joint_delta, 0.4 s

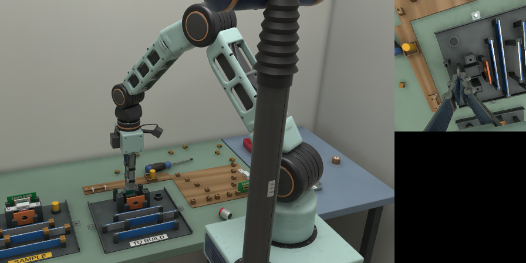R joints -29 35 0 102 1 42 -62, 472 239 72, 1 1 -100, -100 1 -1, 2. Torso joints 382. Base. Camera -694 529 803, 83 -36 -43, -38 -92 3

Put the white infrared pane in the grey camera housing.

R501503501501500496500498 B500500500
